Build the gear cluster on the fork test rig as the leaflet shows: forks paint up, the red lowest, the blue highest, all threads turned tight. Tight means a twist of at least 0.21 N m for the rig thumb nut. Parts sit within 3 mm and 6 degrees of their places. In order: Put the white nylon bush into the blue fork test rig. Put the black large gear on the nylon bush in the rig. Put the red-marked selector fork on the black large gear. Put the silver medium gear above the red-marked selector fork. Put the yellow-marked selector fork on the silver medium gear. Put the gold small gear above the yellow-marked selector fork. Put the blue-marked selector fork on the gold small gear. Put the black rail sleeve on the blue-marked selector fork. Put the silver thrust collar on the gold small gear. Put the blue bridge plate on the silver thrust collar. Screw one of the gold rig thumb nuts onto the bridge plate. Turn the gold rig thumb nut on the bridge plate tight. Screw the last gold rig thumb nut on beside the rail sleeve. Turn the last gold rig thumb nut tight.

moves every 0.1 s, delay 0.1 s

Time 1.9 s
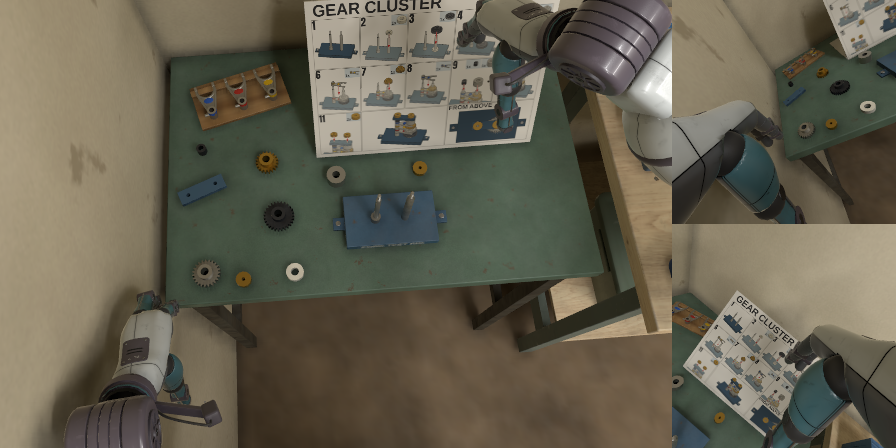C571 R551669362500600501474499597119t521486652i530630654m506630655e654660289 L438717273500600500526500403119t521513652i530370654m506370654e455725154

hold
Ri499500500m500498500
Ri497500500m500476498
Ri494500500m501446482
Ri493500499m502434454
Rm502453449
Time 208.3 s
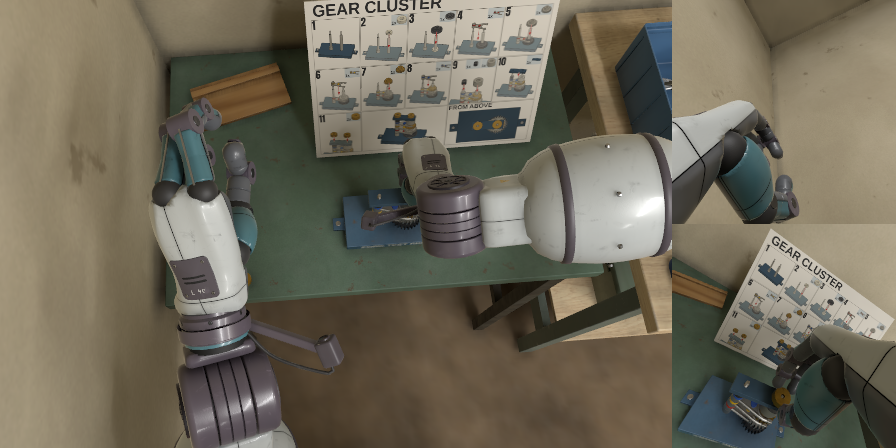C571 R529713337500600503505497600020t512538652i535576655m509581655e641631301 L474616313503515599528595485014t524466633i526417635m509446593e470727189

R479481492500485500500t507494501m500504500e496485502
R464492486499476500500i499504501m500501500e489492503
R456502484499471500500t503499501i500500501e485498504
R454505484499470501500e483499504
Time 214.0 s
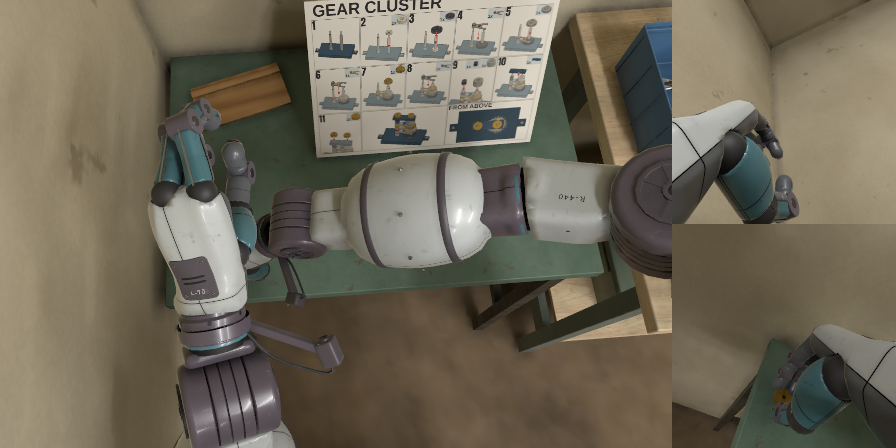C571 R456739307499600500400500503018t521537654i533574655m509576655e587640300 L473615313503515599528595485014t524466633i526417635m509446593e470726189

hold
hold
R506489503499501500500
R513476506499503500500
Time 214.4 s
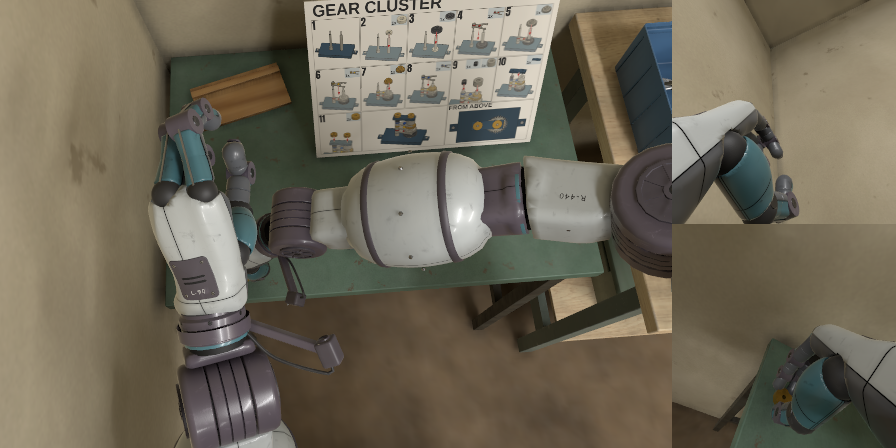C571 R456739307500600499400500503018t521537654i533574655m509576655e587640300 L473615313503515599528595485014t524466633i526417635m509446593e470727189

R524467513500506500500t502515496i499493498m500493497
R534468517500509499500t502514496e533470509
R540470520500510499500t502516496m499492497e538470508
R541471521500510500500t502517495i499492497e541473506
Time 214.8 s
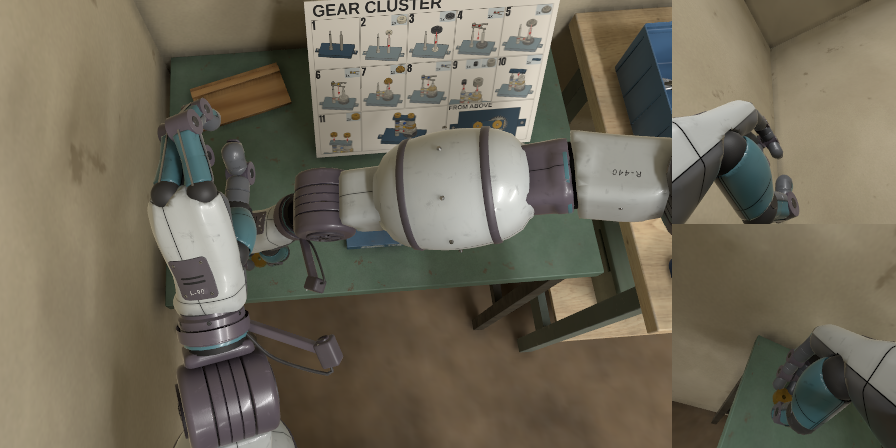C571 R467726313500600500401500513018t521537654i534574655m509576655e597631303 L473616313503515599528595485014t524466633i526417635m509446593e470727189

R541472521499510500500t502519495i498491497m499491496e542477504
R541472521499510499500e541478502
R541473522500510499500e540479499
R542475522500511499500e541481497
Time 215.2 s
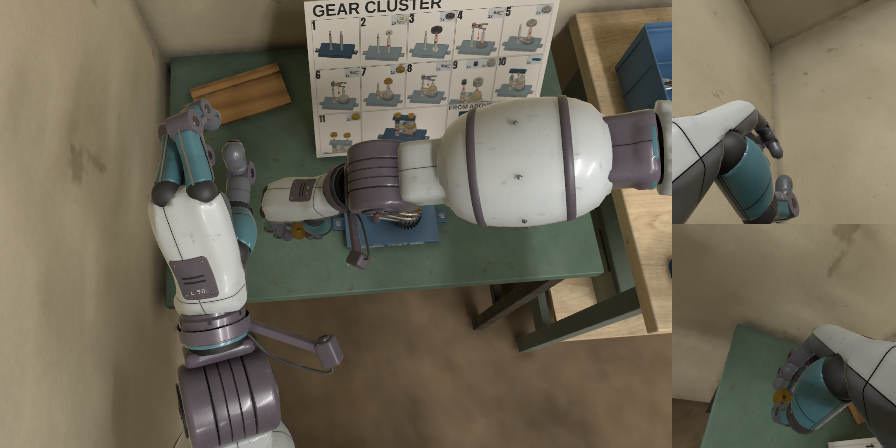C571 R484714322500600499404500528017t521537653i533574655m508576654e615620305 L473616313503515599528595485014t524466633i526417635m509446593e470727189

R545480522500511499500e541485496
R546485523500511499500t502517495i499492497e541489495
R547491524499512499500t502515496m500492497e539493493
R544495524499511500500t502517495e536495492
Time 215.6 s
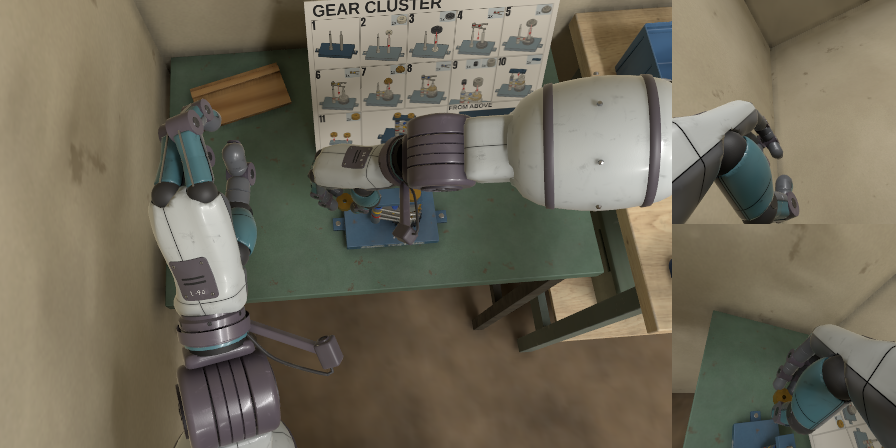C571 R503706331500600500410500543017t521537653i534573655m509576654e632614303 L473616313503515599528595485014t524466633i526417635m509446593e470727189

R536500519500509499500t501515496i499493498
R525502512500506499500t501514496i499494498m500493497
R512501506i499493498
Ri498494498
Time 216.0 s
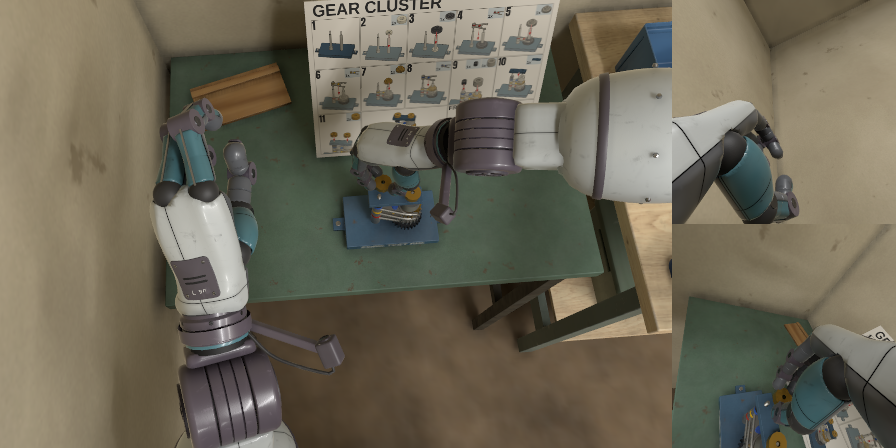C571 R517706338500600499415500553017t521537653i534573654m509576654e645613300 L474616313503515599528595485014t524466633i526417635m509446593e470727189

hold
R500500500t502514497
hold
hold
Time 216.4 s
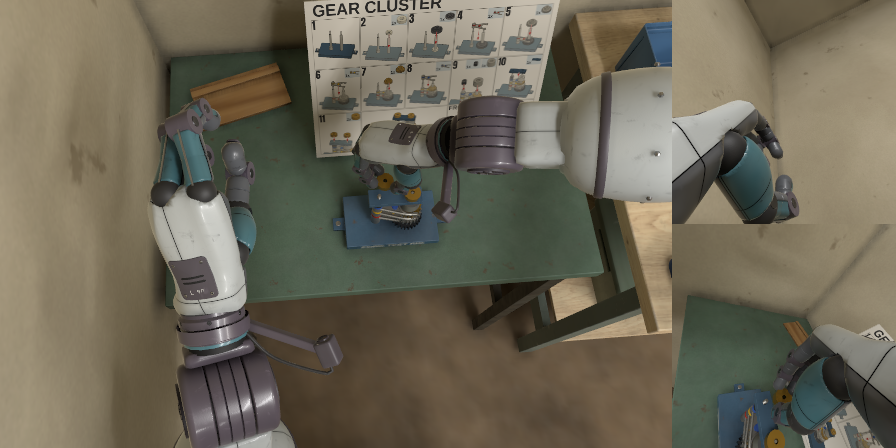C571 R517706339500600499415501553018t521536654i533574655m509576654e645613300 L473616313503515599528595485014t524466633i526417635m509446593e470727189

R500500500500501500500
R500499500
hold
hold
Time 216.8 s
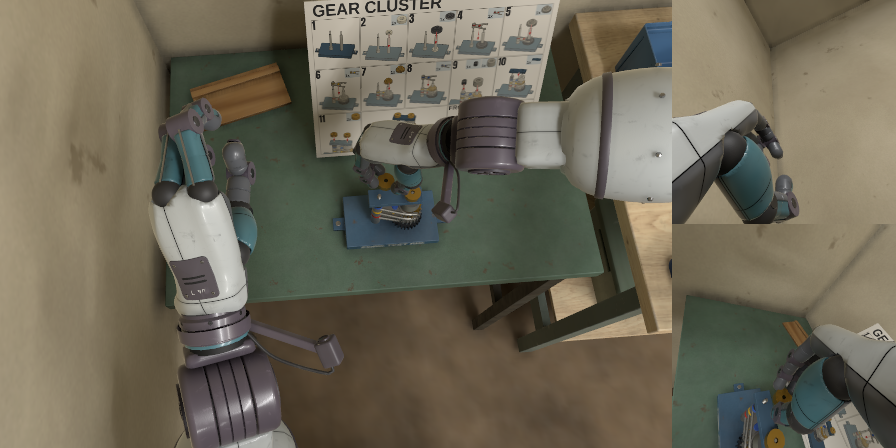C571 R517705338500600499416501554018t521536654i533574655m509576654e645613300 L473616313503515599528595485014t524466633i526417635m509446593e470727189

hold
R499504498
R497508495
R495511493
R495510493
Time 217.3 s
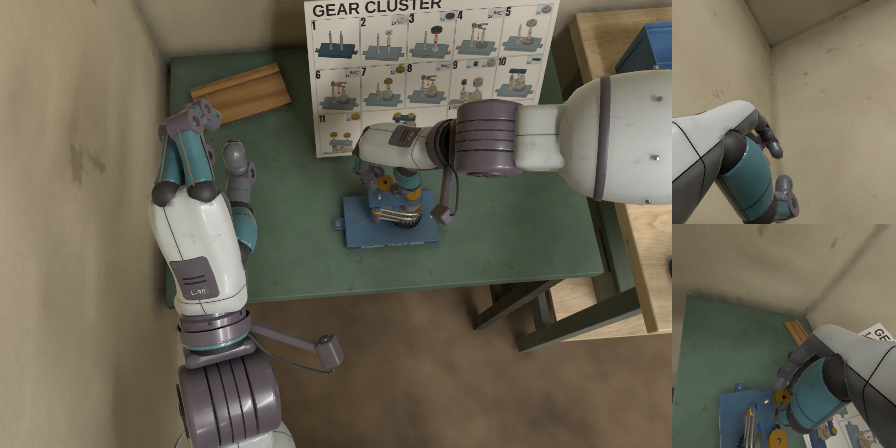C571 R517707338500600499416501554018t521536654i533574655m509576654e645614300 L473616313503515599528595485014t524466633i526417635m509446593e470727189

R497508496
R499506498
R499504500
R499503501
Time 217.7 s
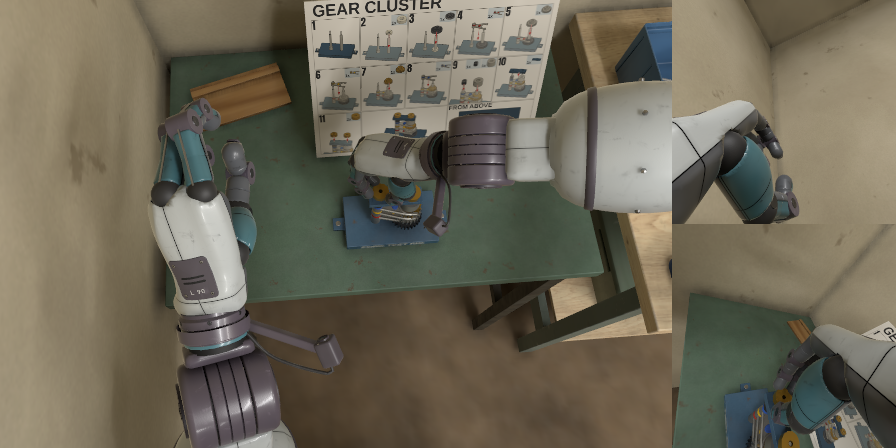C571 R515711336500600499416501554018t521536654i533574655m509576654e644617301 L473616313503515599528595485014t524466633i526417635m509446593e470727189

hold
R500501499
Re499497500
R501501499
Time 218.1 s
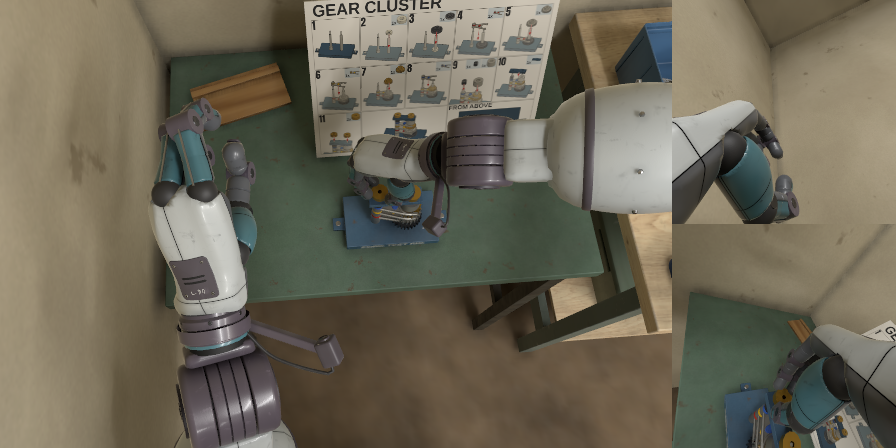C571 R515711336500600499416501554018t521536654i533574655m509576654e644617301 L473616313503515599528595485014t524466633i526417635m509446593e470727189

R501500500
R501502501
R500502501
R500502500
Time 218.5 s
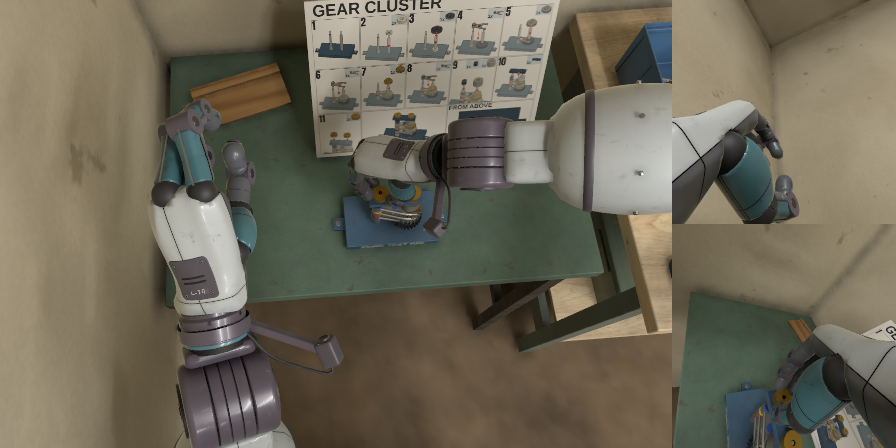C571 R515712336500600499416501554018t521537654i533574655m509576654e643617301 L473616313503515599528595485014t524466633i526417635m509446593e470727189

hold
hold
hold
R500501500
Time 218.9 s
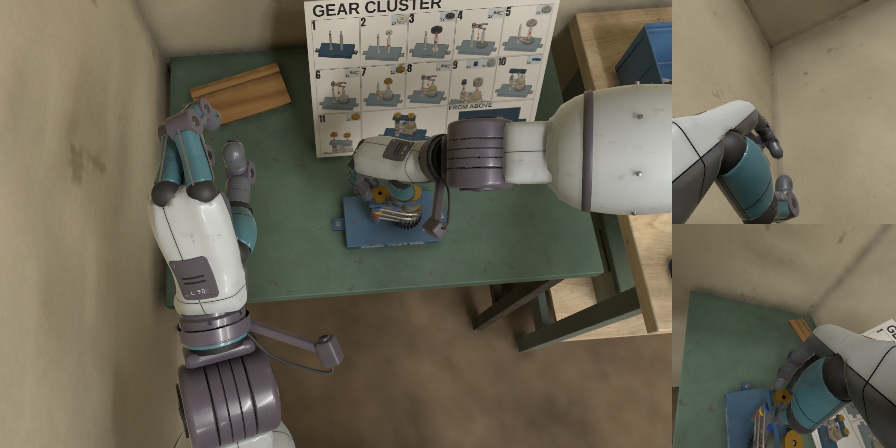C571 R515712336500600499416501554018t521537654i533574655m509576654e643617301 L473616313503515599528595485014t524466633i526417635m509446593e470727189

R500502500501500500500
R501502501
R501502501500502500500
R501503500500516500500t501515496i499493498e506529498
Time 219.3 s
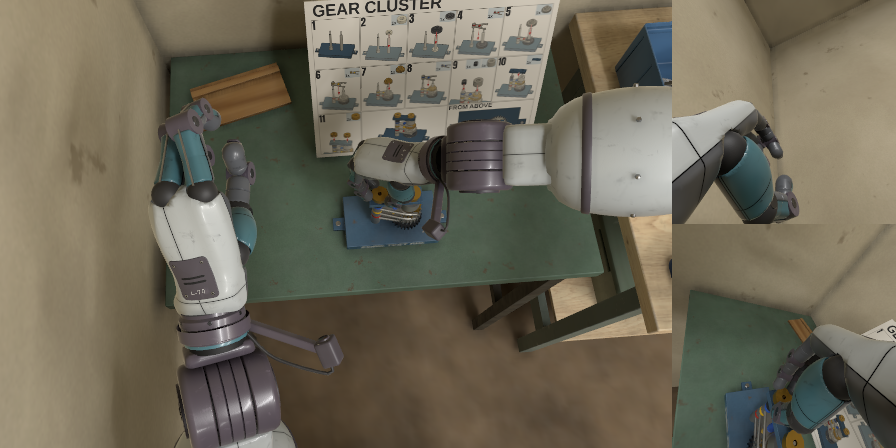C571 R515713336500600500416500554018t521537654i533574655m509576654e643618301 L473616313503515599528595485014t524466633i526417635m509446593e470727189

R501502500500532500500t501517495i499492498m499491497e504548497
R502502501501541500500t502519494i499491497m499490496
R501502501501543499500
R500502500501544499500
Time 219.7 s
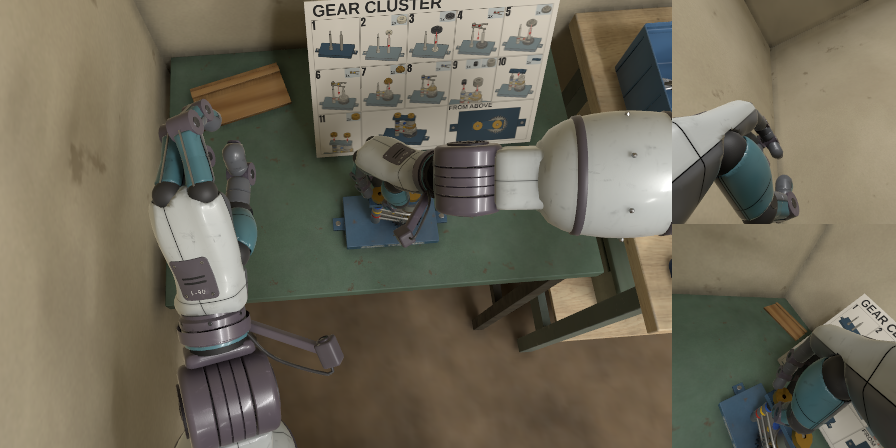C571 R516713336499600499441500581017t521538653i534574655m509577654e644631300 L474616313503515599528595485014t524466633i526417635m509446593e470727189

R500502500501542499500t502518495e466513505
R501502500501528499500
R501501500501512498500
hold
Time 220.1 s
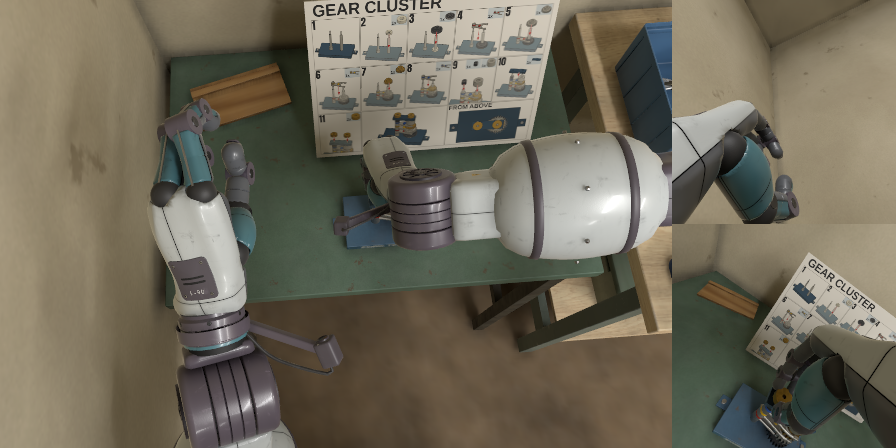C571 R515713336499600500491500600017t520537653i534573654m509576654e633636302 L473616313503515599528595485014t524466633i526417635m509446593e470727189

hold
R501502500t502515496i498493498m500492497
R501503500t501506499i499497499m500497499
Rt500499500i500501500m500501500
R502503502
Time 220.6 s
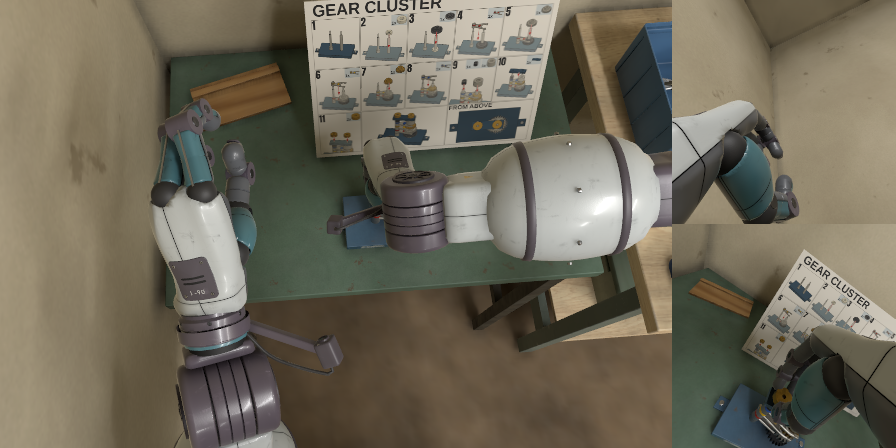C571 R515713336500600501494499600017t520537653i534573655m509576654e631637302 L473616313503515599528595485014t524466633i526417635m509446593e470727189

R501503508i500501500m500501500
R499501513t500500499m500501500
R492500514t500501499i500503500m500503500
R486500514t500501499i500508500m500506500
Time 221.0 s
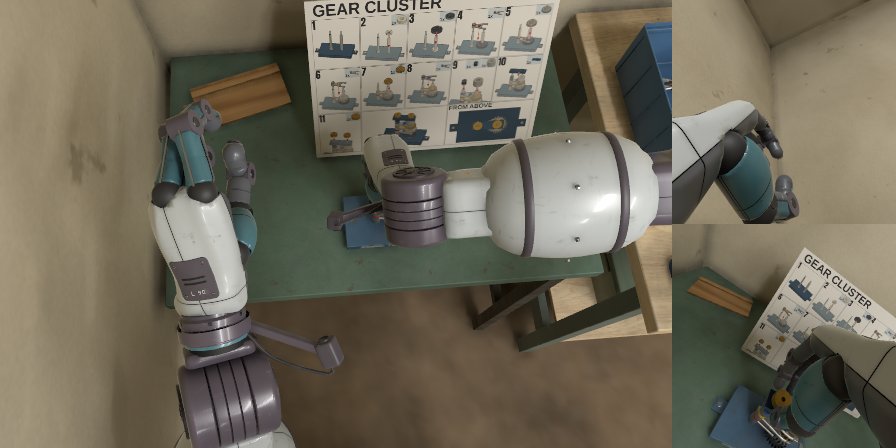C571 R515714338500600500494500600027t520529654i534575655m509578654e631637302 L473615313503515599528595485014t524466633i526417635m509446593e470727189

R486500519t502503499i500511500m500509500e486498502
R492500524t503507498i500509500e491496502
R505500525t501510498e503496500
R518501519t498510498m500501500e514498499
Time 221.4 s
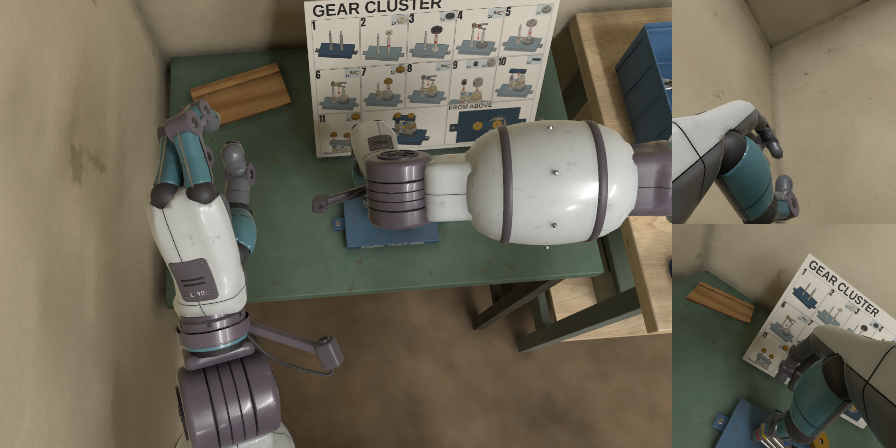C571 R510714344500600500494500600044t524521654i534585655m509586654e626637303 L473615313503515599528595485014t524466633i526417635m509446593e470727189

R526500507t496507499e523498497
R527501493t495502500e526499496
R515499482t497499500e518499497
R501500477t498496501e506501499
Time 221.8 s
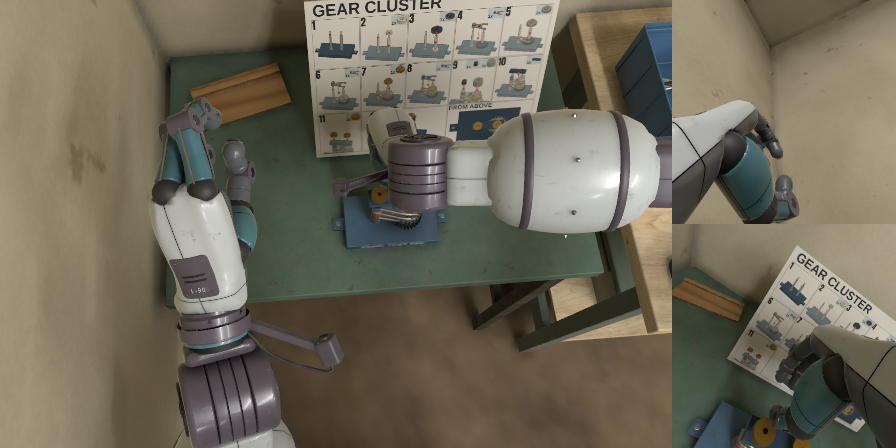C571 R519714348500600500494500600033t522533652i534587655m509587654e633636302 L474615313503515599528595485014t524466633i526417635m509446593e470727189

R489501481t500497501e494502501
R482501488t501497501e485502502
R478500497t505497501e480501503
R478500505t509500501e479501503
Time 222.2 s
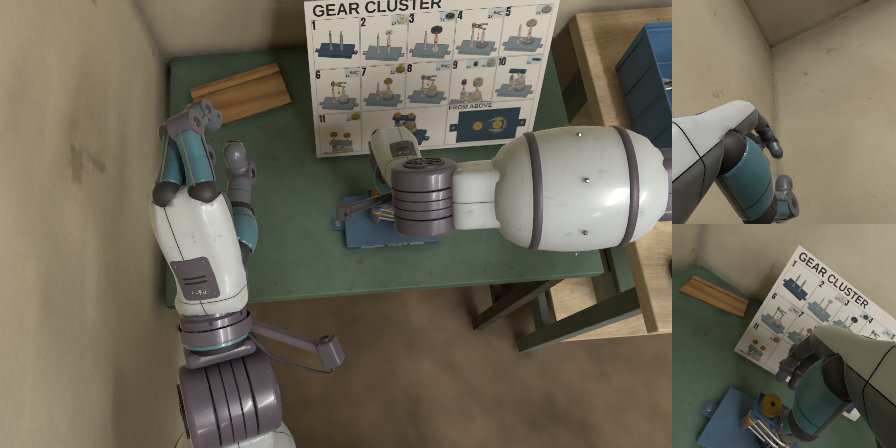C571 R518714341500600501494499600039t514528653i534587655m509587654e633636302 L474615313503515599528595485014t524466633i526417635m509446593e470727189

R482499515t511505501e483500502
R491499523t509510500e490499501
R504499524t504513499e502498500
R517501519t500511499e513498499
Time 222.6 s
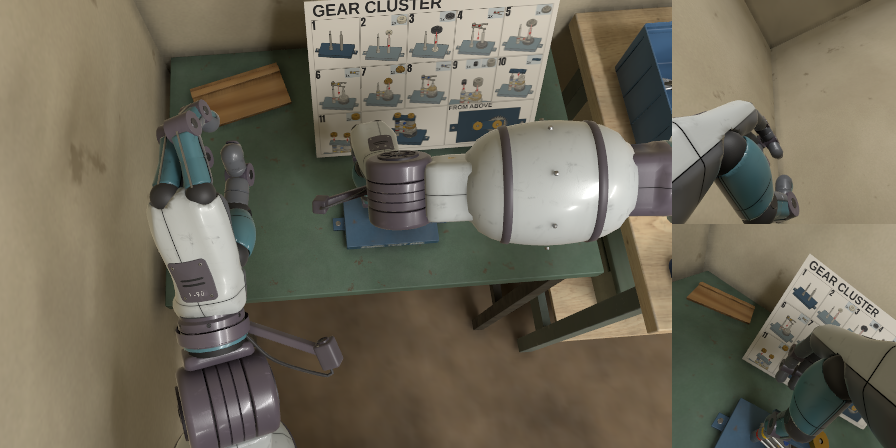C571 R510714344501600500493500600044t526523654i534587655m509587654e626637303 L473615313503515599528595485014t524466633i526417635m509446593e470726189

R524500507500500501500t497506499e522498498
R525500494t495502499e525499496
R515499483t495497500e517500497
R502499478t496495500e505501499
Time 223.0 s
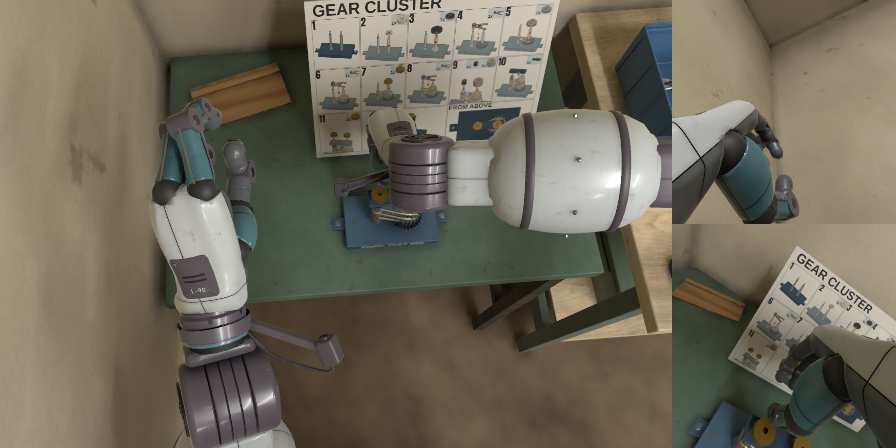C571 R519714348500600500494500600031t525535653i534587655m509587654e633636302 L474616313503515599528595485014t524466633i526417635m509446593e470727189

R489501480t498493501e493502501
R481502486t501492501e484502503
R477500496t504493501
R478500505t508498501
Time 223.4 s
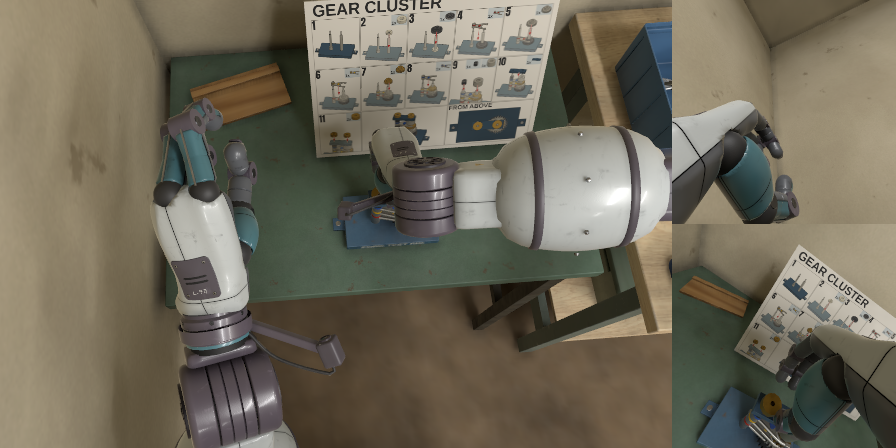C571 R518714340500600500494500600039t515528653i534587655m509587654e633636302 L474615313503515599528595485014t524466633i526417635m509446593e470727189

R483498515t509503501
R492499523t507508500
R505500524t503510499
R517500520t499510499e512496499
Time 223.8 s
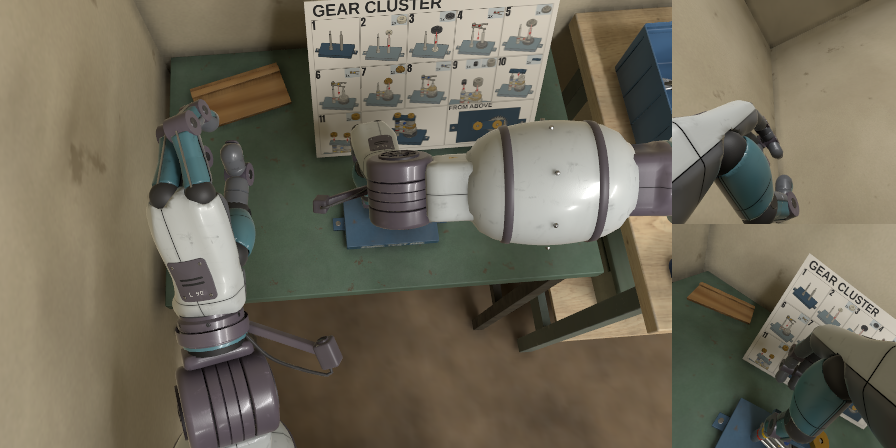C571 R511714344500600500493500600046t525521654i534587655m509587654e626637303 L473615313503515599528595485014t524466633i526417635m509446593e470727189

R524500508t496509499e521495498
R525500495t493504499
R516501482t494500500
R503500477t495497500
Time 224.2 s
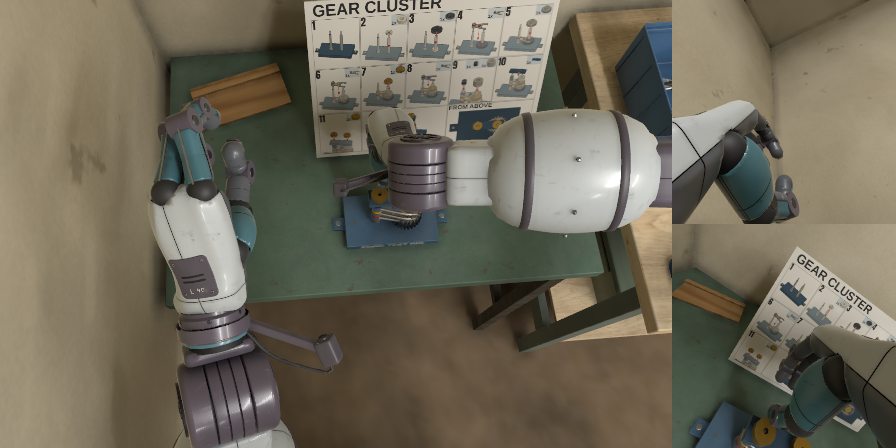C571 R519714348500600500494500600032t525535652i534587655m509587654e633636302 L473616313503515599528595485014t524466633i526417635m509446593e470727189

R489500481t498495501
R481501488t501494501
R478500497t504495501e479499503
R478500505t508499501e478497503
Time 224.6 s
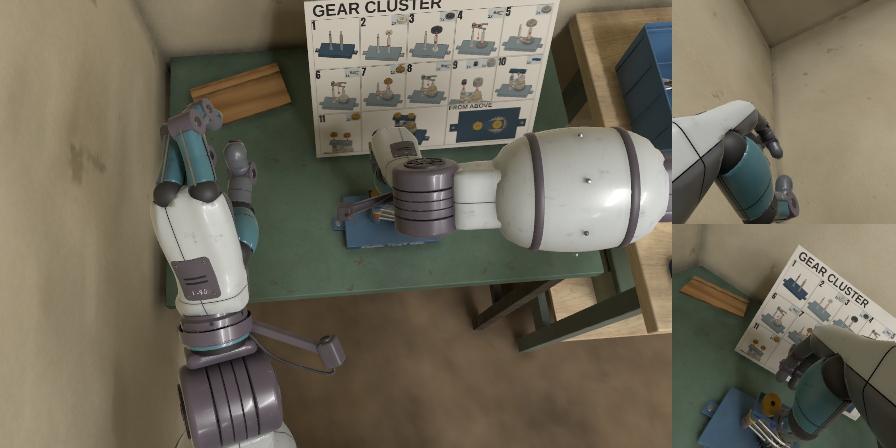C571 R518714340500600500494500600038t514529653i534587655m509587654e633637302 L474615313503515599528595485014t524466633i526417635m509446593e470727189

R482498515t510504500
R491499523t508509499
R504500525t504511499
R517500521t500511499
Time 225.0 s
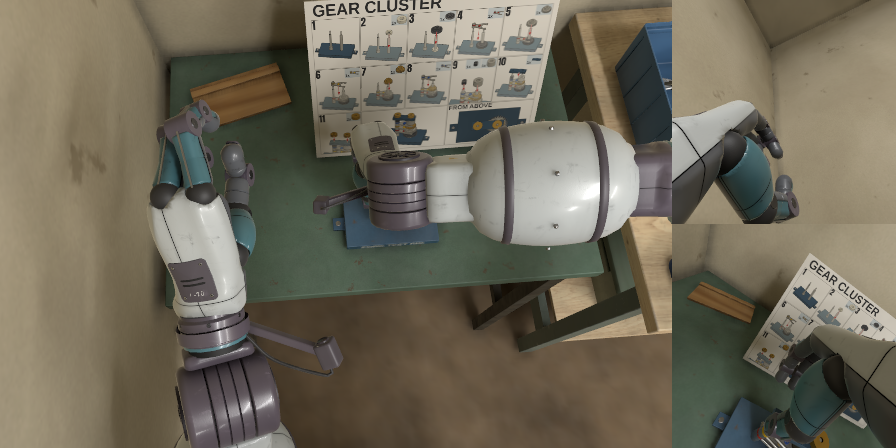C571 R511714344500600500493500600045t525522654i534587655m509587654e626637303 L473616313503515599528595485014t524466633i526417635m509446593e470727189

R525500508t497508499
R526500495t494504499e524496497
R515499483t495499500e516497498
R501499478t496496501e505499500
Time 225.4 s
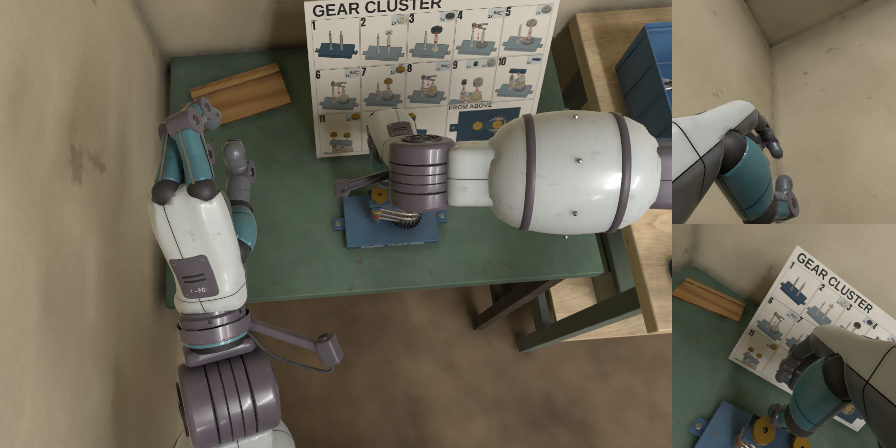C571 R519714348500600500494500600031t525535652i534587655m509587654e633636302 L474616313503515599528595485014t524466633i526417635m509446593e470727189

R489500481t498495501e492502501
R482501487t501494501e485502502
R485500493t505494501
Rt509498501
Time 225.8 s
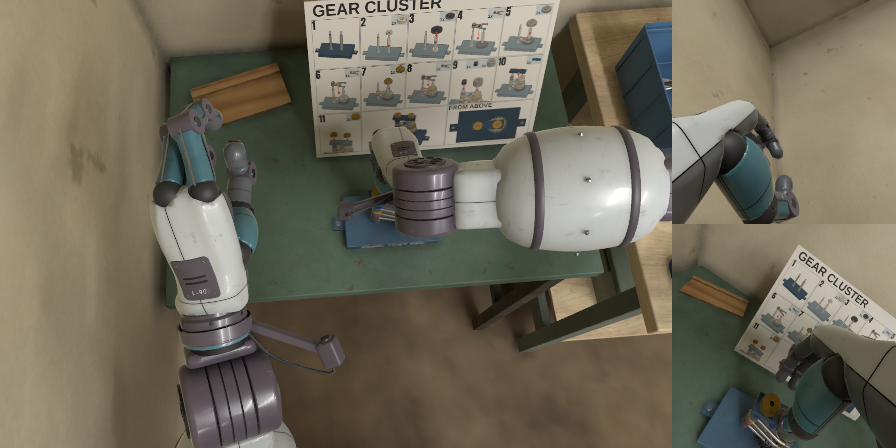C571 R518714340500600500494500600038t514529653i534587655m509587654e633636302 L474615313503515599528595485014t524466633i526417635m509446593e470726189

Rt508501500
Rt507503500
Rt505504500
Rt504506499
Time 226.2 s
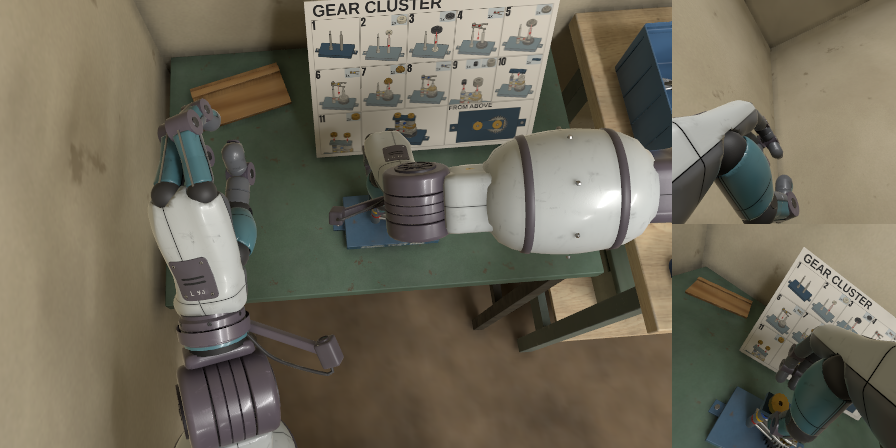C571 R516714339500600500493500600043t522524654i534587655m509587654e632637302 L473615313503515599528595485014t524466633i526417635m509446593e470727189

Rt502507499
Rt502507499
Rt501508499
R497499503t501508499
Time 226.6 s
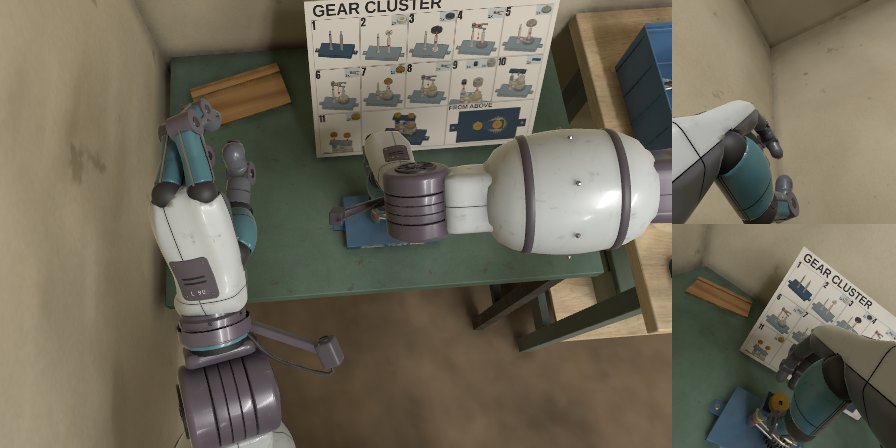C571 R516714339500600500493500600042t523525654i534587655m509587654e632637302 L473615313503515599528595485014t524466633i526417635m509446593e470727189

R491499506t501509499
R484499510t501510499
R485499517
R492499524t501512498
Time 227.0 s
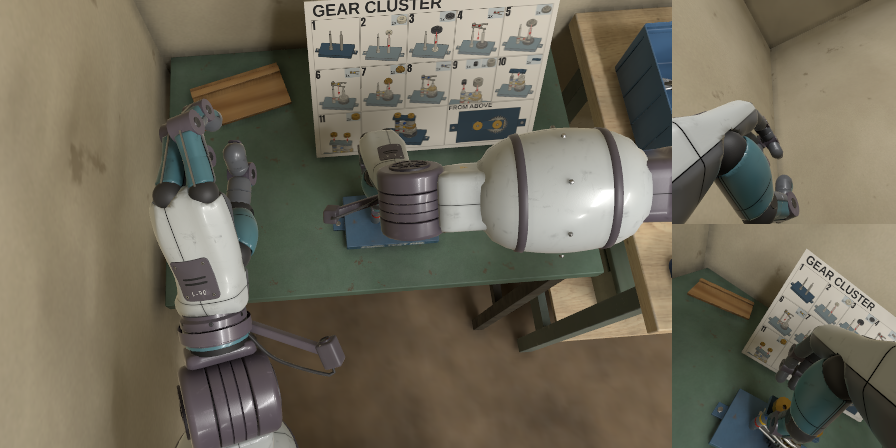C571 R513714340500600500493500600043t523524654i534587655m509587654e629637302 L474615313503515599528595485014t524466633i526417635m509446593e470727189

R506500525t498511498
R517500520t497507498e512496500
R524499507t498497500e520495498
R523499494t498494501e523497497
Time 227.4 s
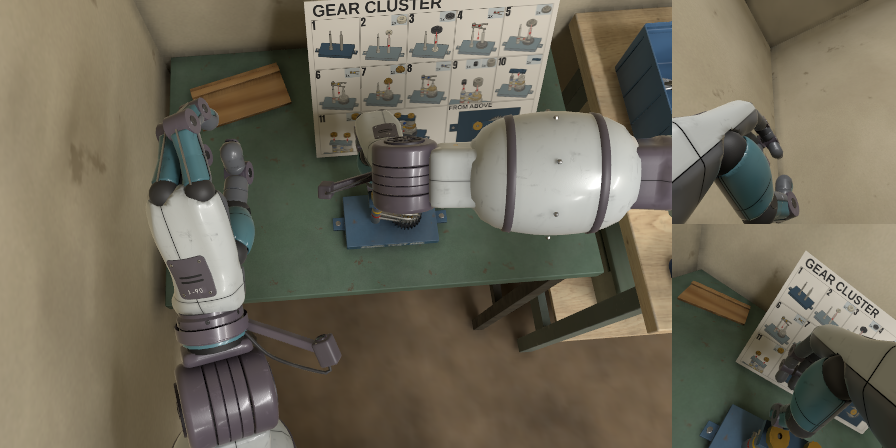C571 R514714349500600500494500600031t523536652i534587655m509587654e628637303 L473616313503515599528595485014t524466633i526417635m509446593e470727189

R513499483t499493501e516499497
R501501477t499496501e504502499
R489500481e493502501
R482500488t502497501e484502503
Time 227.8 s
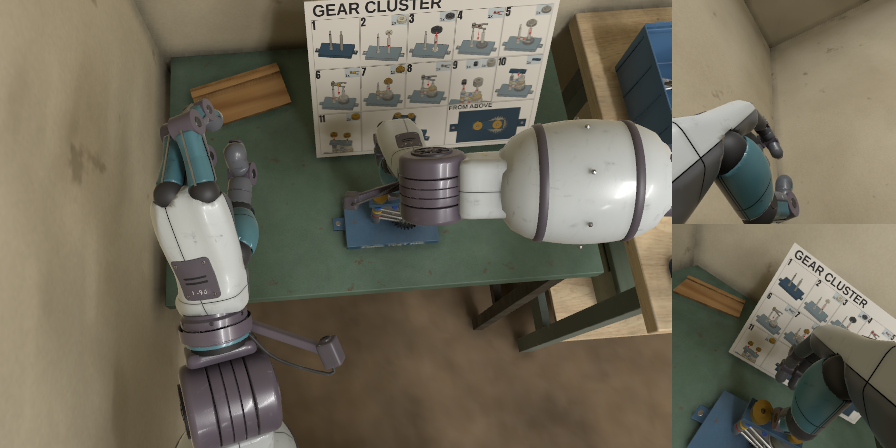C571 R520714343500600500494500600035t520531652i534587655m509587654e635636301 L474615313503515599528595485014t524466633i526417635m509446593e470727189

R478500496e479501503
R478499505t508501501
R482498515t509505500
R491500523t507509499
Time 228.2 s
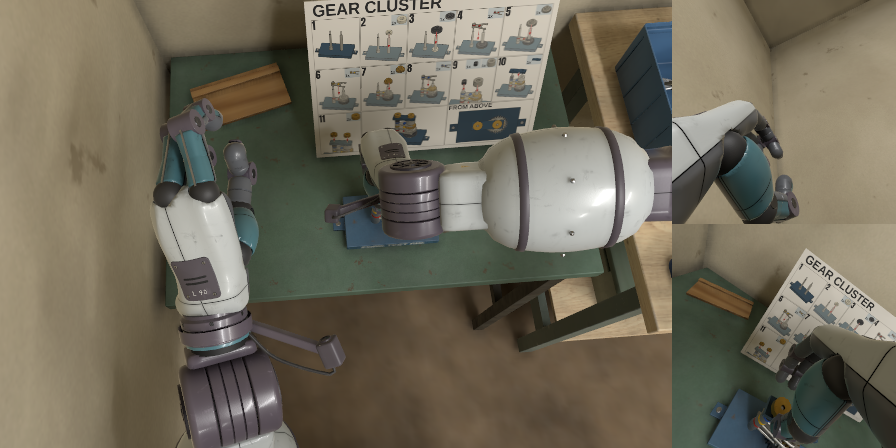C571 R513714340500600500493500600046t518521654i534587655m509587654e629637302 L474615313503515599528595485014t524466633i526417635m509446593e470726189

R505501524t503511499
R517500520t499510499
R525500507e521496498
R525500494t495502499e523496498
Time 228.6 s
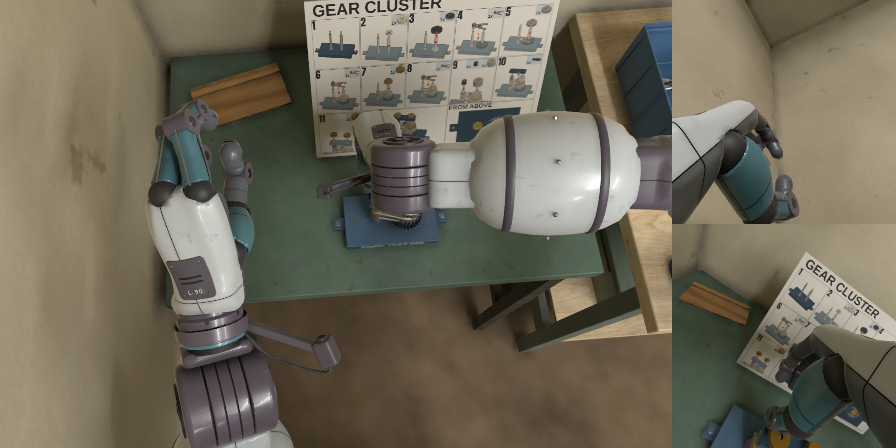C571 R513714349500600500494500600035t528531653i534587655m509587654e628637302 L473616313503515599528595485014t524466633i526417635m509446593e470726189

R514499483t496498500e516498498
R501500478t496496500
R489500481t498494501
R482501486t501493501
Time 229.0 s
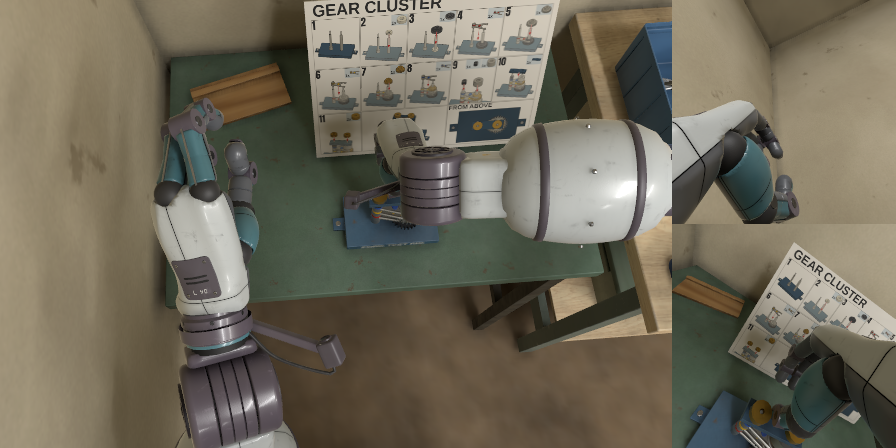C571 R520714343500600500494500600032t520535652i534587655m509587654e635636301 L474615313503515599528595485014t524466633i526417635m509446593e470727189

R485500492t504493501
Rt508497501
Rt508500501
Rt507503500
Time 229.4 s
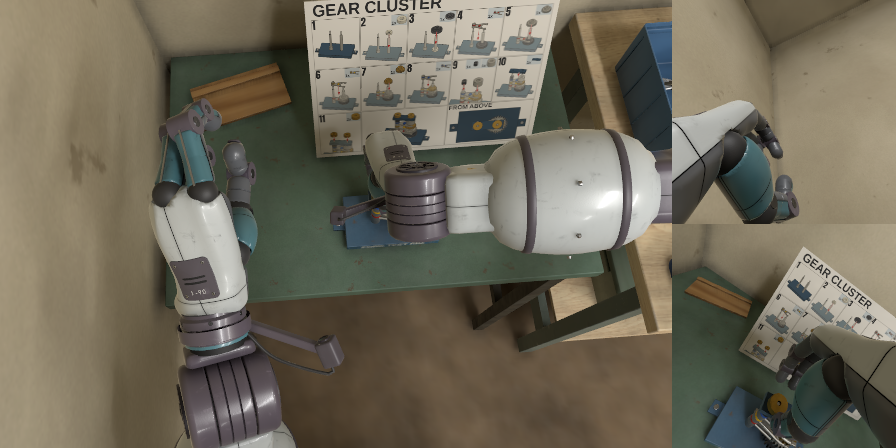C571 R516714339500600500493500600042t518524653i534587655m509587654e632637302 L473616313503515599528595485014t524466633i526417635m509446593e470727189

R497500502
R490500505t504506500
R484499509t503507500
R485499516t502509499e484497503
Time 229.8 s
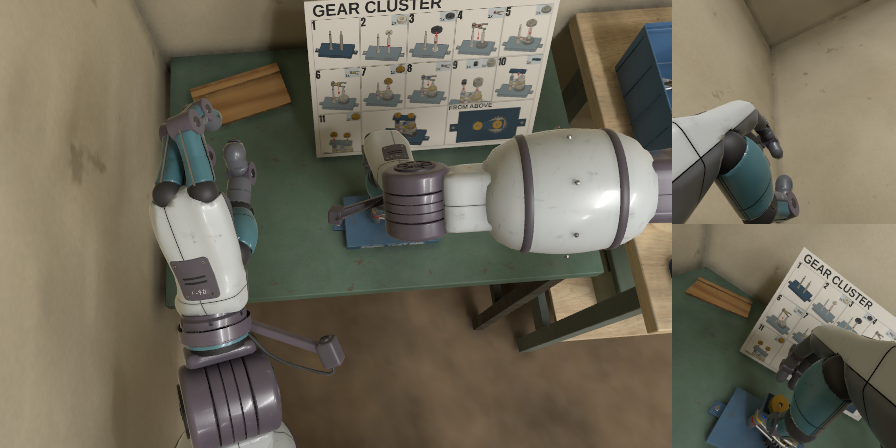C571 R515714340500600500493500600044t523522654i534587655m509587654e630638302 L474615313503515599528595485014t524466633i526417635m509446593e470727189

R492500522t500510499e490496502
R505500523t498510499e501497500
R517500519t497508499e513498498
R525500508t495504499e521498497
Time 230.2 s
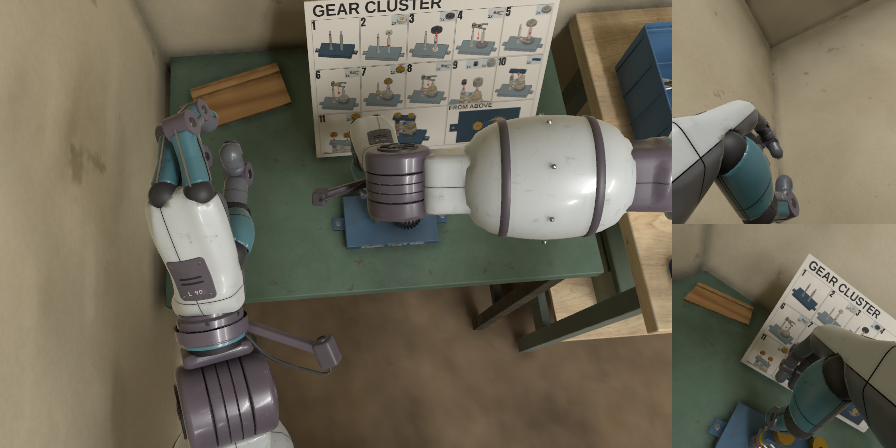C571 R511714346500600500494500600037t527530654i534587655m509587654e626637303 L473616313503515599528595485014t524466633i526417635m509446593e470727189

R524500494t496500499
R514500483t498496500
R501500478t499495501
R489500481
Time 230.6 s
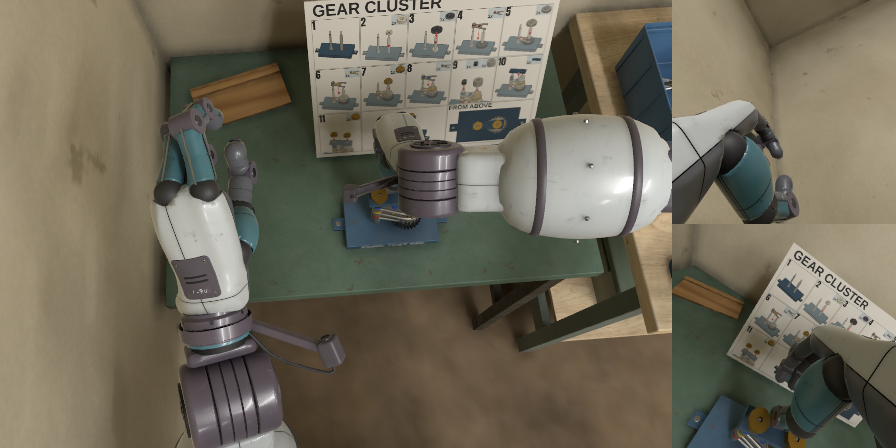C571 R520714346500600500494500600034t521533653i534587655m509587654e635636301 L474615313503515599528595485014t524466633i526417635m509446593e470726189

R483500487t501496501
R486500493t505497500
R492500498e492497502
Rt507503500
